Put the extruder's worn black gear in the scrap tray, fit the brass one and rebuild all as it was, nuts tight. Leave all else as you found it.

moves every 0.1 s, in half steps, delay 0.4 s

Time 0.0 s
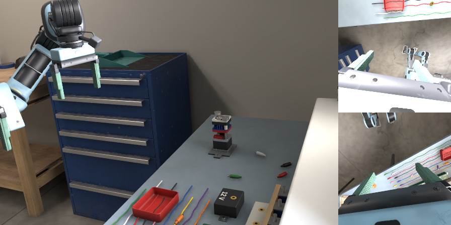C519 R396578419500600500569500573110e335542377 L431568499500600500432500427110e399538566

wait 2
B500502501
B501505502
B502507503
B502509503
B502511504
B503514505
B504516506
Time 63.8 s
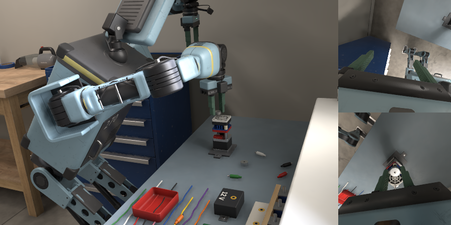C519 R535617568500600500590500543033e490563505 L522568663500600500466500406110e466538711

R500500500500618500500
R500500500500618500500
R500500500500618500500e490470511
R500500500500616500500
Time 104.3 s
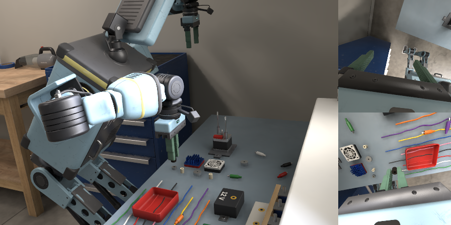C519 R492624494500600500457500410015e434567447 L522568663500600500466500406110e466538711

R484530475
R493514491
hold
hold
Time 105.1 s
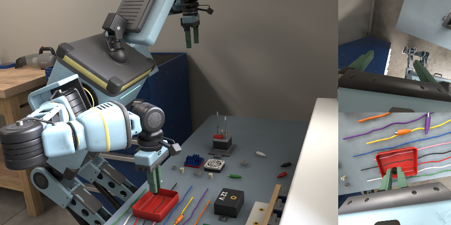C519 R479637477500600500457500410015e410580442 L522568663501600500466500406110e466538711

R502518500
hold
hold
R500498500500500500513
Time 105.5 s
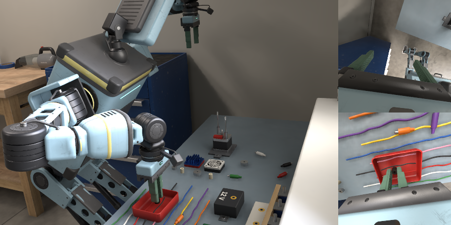C519 R479646476500600500457500410015e411581442 L522568663501600500466500406110e466538711

hold
R500500500
hold
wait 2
R500496500
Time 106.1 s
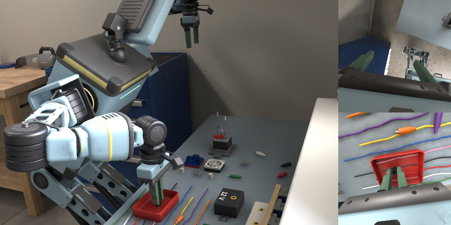C519 R480647476500600500457500410015e412581442 L522568663501600500466500406110e466538711

R500478500
R496460497
R483452477
R471456453
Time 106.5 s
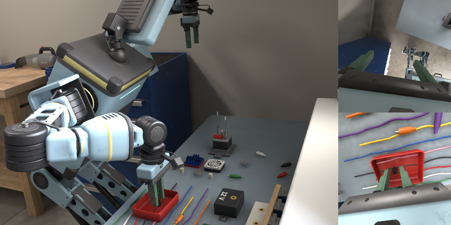C519 R480647476500600500457500410028e412581442 L522568663501600500466500406110e466538711

R458476431
R448498417
R445508411
R445508411500500500500
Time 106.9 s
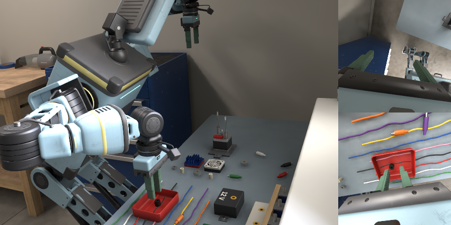C519 R477638473500600500457500410028e408580442 L522568663500600500466500406110e466538711

R445506411
R445508411e446524522
R445516411e457526520
R450522417
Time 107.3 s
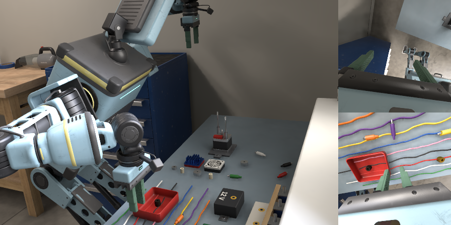C519 R466637455500600500457500410028e392586444 L522568663501600500466500406110e466538711

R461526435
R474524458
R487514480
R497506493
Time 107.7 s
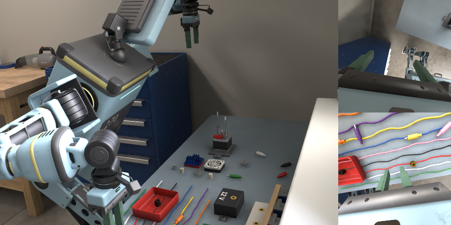C519 R454640435500600501457501410028e379591449 L522568663500600500466500406110e466538711

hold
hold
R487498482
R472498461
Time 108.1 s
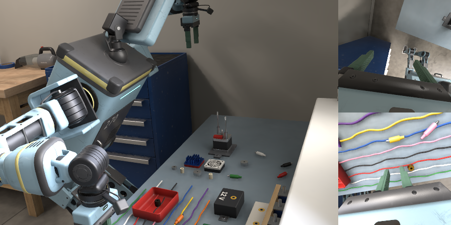C519 R449644427500600500457500410028e376592450 L522568663501600500466500406110e466538711

R458500443e484512510
R453504436
R468514457
R488524484
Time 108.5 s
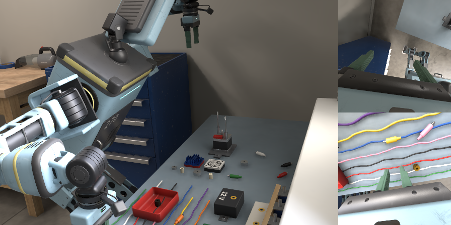C519 R447644424500600500457500410028e375592451 L522568663500600500466500406110e466538711

R496518497
hold
R500500500
R502500500500500500482
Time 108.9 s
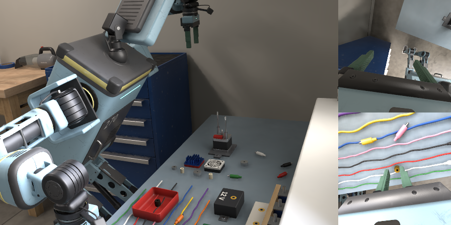C519 R439646413500600500457500410028e373594452 L522568663501600500466500406110e466538711

hold
R500500500
hold
R500496500
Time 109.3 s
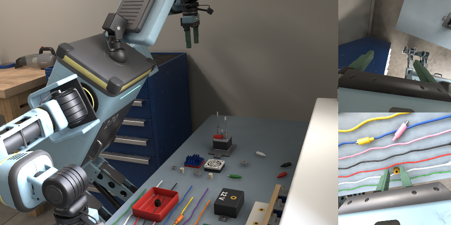C519 R439648413500600500457500410026e373594452 L522568663501600500466500406110e466538711

R500476500
R502452502
R506424511
R515408522
R533420548
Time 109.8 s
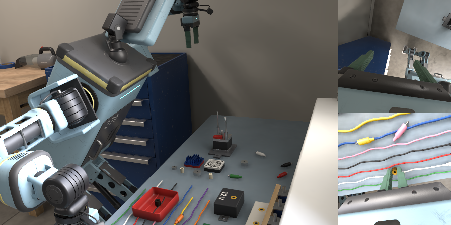C519 R439648413500600500457500410015e373594452 L522568663501600500466500406110e466538711

R548442570
R556464583
R559480590
R561486590
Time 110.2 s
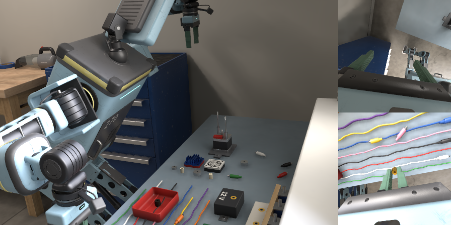C519 R441632416500600500457500410015e374592451 L522568663501600500466500406110e466538711

R563486591
R563486591
R561486590
R561486590
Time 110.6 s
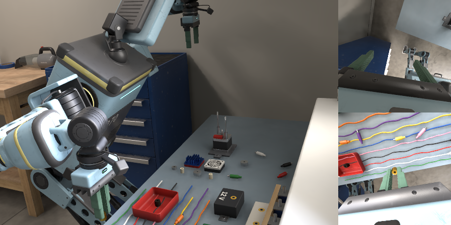C519 R453623433500600500457500410015e380589448 L522568663501600500466500406110e466538711

R563486591e581466488
R563486591e586458493
R563486591500500500500e590462495
R561486590e595466502
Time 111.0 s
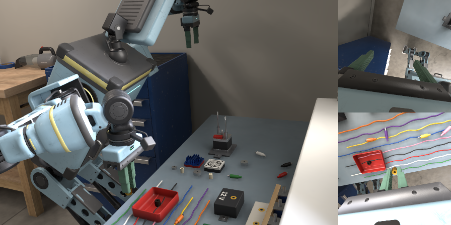C519 R466620454500600500457500410015e392584444 L522568663501600500466500406110e466538711

R561486590e599464511
R561486590
R563486591
R563486591
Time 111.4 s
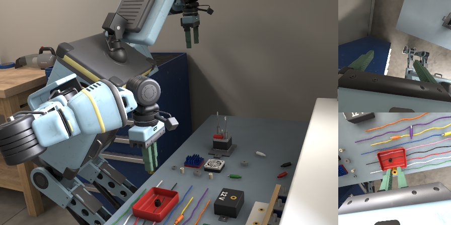C519 R480617474500600500457500410015e411576442 L522568663500600500466500406110e466538711

R563484591e597464543
R561486590
R561486590
R561486588
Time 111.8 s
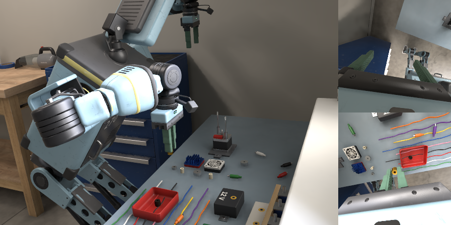C519 R494614494500600500457500410015e434568446 L522568663501600500466500406110e466538711

R561486588
R563486591
R563488593e570480582
R561492590
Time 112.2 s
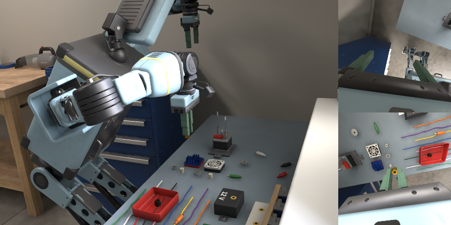C519 R507611515500600500457500410015e456562458 L522568663501600500466500406110e466538711

R563494591
R563498591
R561502588
R548514570
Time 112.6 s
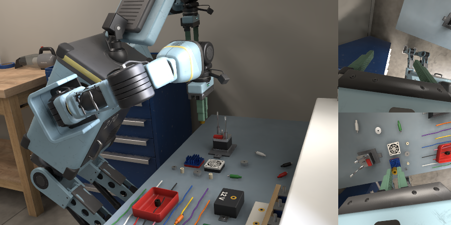C519 R521608535499600500457500410015e473558475 L522568663501600500466500406110e466538711

R532532545
R517564521
R506586503
R500574498
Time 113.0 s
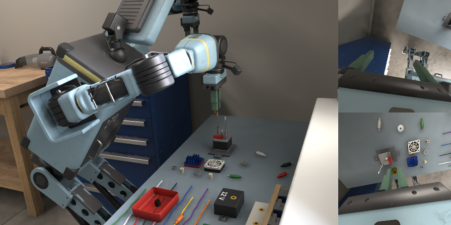C519 R534607555499600500457500410015e485558496 L522568663501600500466500406110e466538711

R500548498
R500522500
R500506500
hold
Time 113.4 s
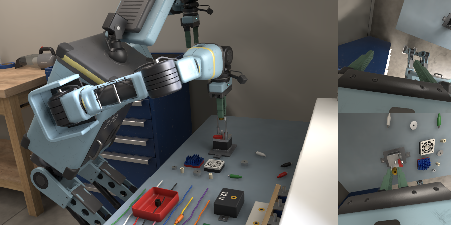C519 R539620561500600500457500410015e490565502 L522568663501600500466500406110e466538711

hold
R500502500
R500506498
R500510498
R500512498
R500512500
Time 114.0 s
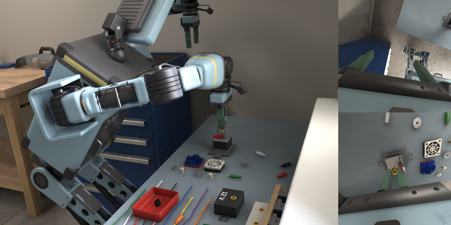C519 R539627561500600500457500410015e490568501 L522568663501600500466500406110e466538711

R500512500
R500512500
R500512500
R500510500
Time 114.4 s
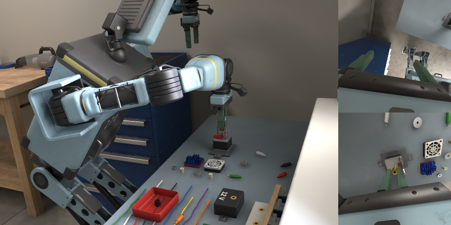C519 R539628561500600500457500410015e490569501 L522568663501600500466500406110e466538711

R500510500
R500510500
R500512500
R500510500
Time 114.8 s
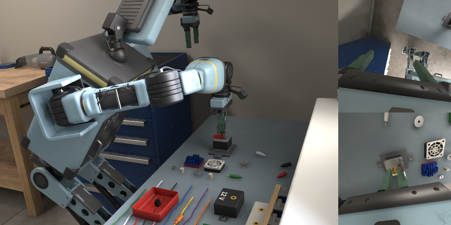C519 R539631561500600500457500410015e491570501 L522568663501600500466500406110e466538711

hold
hold
R500502500500500500513
hold
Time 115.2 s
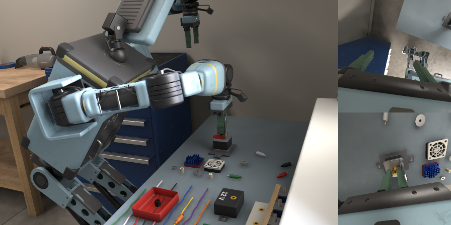C519 R539634561500600500457500410015e491571501 L522568663501600500466500406110e466538711

hold
hold
R500494500
R500484500
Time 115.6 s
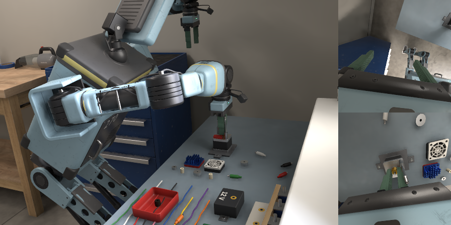C519 R539634561500600500457500410017e491572500 L522568663501600500466500406110e466538711

R500468500e496478501
R500446500e495468505
R500428500e493460507
R500422500
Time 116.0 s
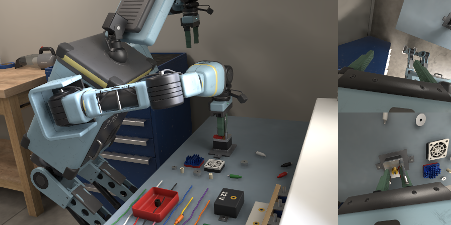C519 R539634561500600500457500410028e491572500 L522568663501600500466500406110e466538711

R491426495
R469448481
R447466466
R426484452
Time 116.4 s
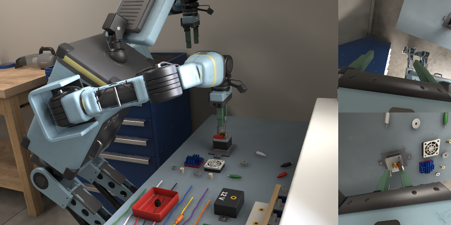C519 R539623561500600500457500410028e490565501 L522568663500600500466500406110e466538711

R415502447
R413516446
R419532449
R430556457
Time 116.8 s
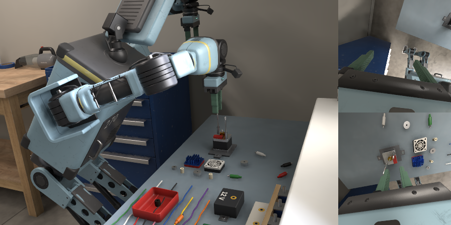C519 R533610557501600500457500410028e485558495 L522568663500600500466500406110e466538711

R439574462
R443582465e472534455
R447584466e474532462
R447584466
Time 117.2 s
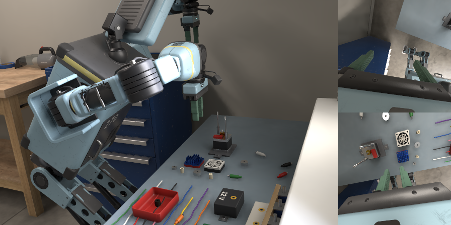C519 R514613545501600500457501410028e476559478 L522568663501600500466500406110e466538711

R452576470
R463558478
R476536484
R489516492
